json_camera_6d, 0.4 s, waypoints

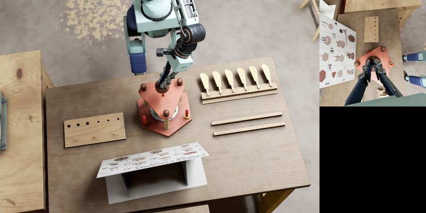R 16 -100 1672, -35 54 76, -39 -83 41, 12. Base. Camera 1747, -4 -43 -90
{"arm": {"position": [0.016, -0.100, 1.672], "rotation": [-0.850, 0.153, -0.505, -0.390, -0.826, 0.407], "gripper": 0.012}, "base": [0.000, 0.000, 0.000]}

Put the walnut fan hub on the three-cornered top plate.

{"arm": {"position": [0.016, -0.099, 1.674], "rotation": [-0.853, 0.160, -0.497, -0.393, -0.824, 0.408], "gripper": 0.000}, "base": [0.000, 0.000, 0.000]}
